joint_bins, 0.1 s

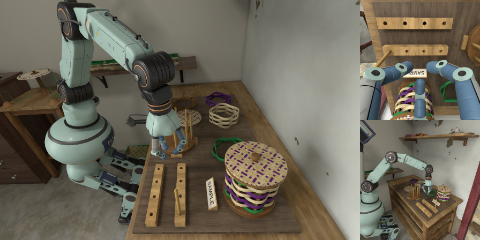R joints 40 28 76 8 68 -103, 426 -355 212, 0 1 -100, 50 87 1, 26, tips 0 -21 147, 18 10 146, -18 11 146. Torso joints 177. Base. Camera 509 -745 591, -8 82 -56, 100 3 -9

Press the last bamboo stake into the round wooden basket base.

132 141 106 128 138 125 46 128 128 128 128 128 128 128 128 128 128 128 128 128
